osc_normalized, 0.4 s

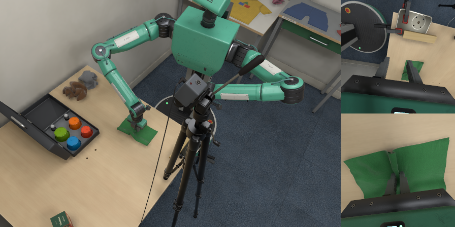R 534 -166 14, 0 0 -100, 10 99 0, 9. L 412 128 246, 2 -18 -98, 99 -12 4, 43. Base. Camera 1292 260 1418, -56 -17 -81, -43 90 11

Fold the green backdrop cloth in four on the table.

[0.002, -0.005, 0.162, -0.003, 0.006, 0.006, 0.92, 0.000, 0.000, 0.000, 0.000, 0.000, 0.000, 0.21, 0.000, 0.000, 0.000]
